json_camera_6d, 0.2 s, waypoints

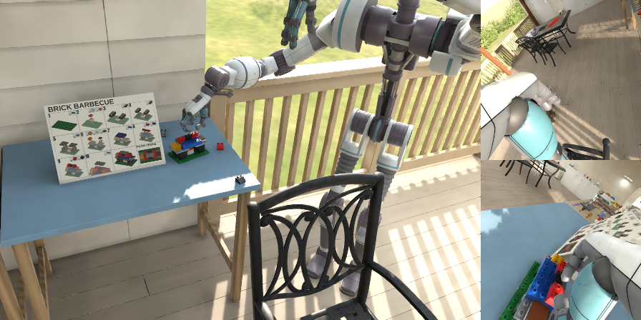R -207 -128 1827, -15 85 50, -75 23 -62, 13, tips 24 34 133, 26 81 135, 9 54 92. L 157 -332 1100, -7 83 56, 53 -44 72, 119, tips 21 14 152, 30 -130 154, 6 -130 154. Base. Camera 1803, 7 -83 -56
{"right": {"position": [-0.207, -0.128, 1.827], "rotation": [0.641, 0.469, -0.608, -0.752, 0.225, -0.620], "gripper": 0.013, "thumb": [0.024, 0.034, 0.133], "index": [0.026, 0.081, 0.135], "middle": [0.009, 0.054, 0.092]}, "left": {"position": [0.157, -0.332, 1.100], "rotation": [-0.842, -0.347, 0.412, 0.535, -0.441, 0.721], "gripper": 0.119, "thumb": [0.021, 0.014, 0.152], "index": [0.030, -0.130, 0.154], "middle": [0.006, -0.130, 0.154]}, "base": [0.000, 0.000, 0.000]}

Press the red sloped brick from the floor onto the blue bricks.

{"right": {"position": [-0.209, -0.128, 1.826], "rotation": [0.642, 0.461, -0.613, -0.757, 0.255, -0.602], "gripper": 0.010, "thumb": [0.024, 0.036, 0.133], "index": [0.027, 0.076, 0.135], "middle": [0.009, 0.054, 0.092]}, "left": {"position": [0.158, -0.332, 1.100], "rotation": [-0.842, -0.348, 0.412, 0.535, -0.441, 0.721], "gripper": 0.119, "thumb": [0.021, 0.013, 0.152], "index": [0.030, -0.130, 0.154], "middle": [0.006, -0.130, 0.154]}, "base": [0.000, 0.000, 0.000]}
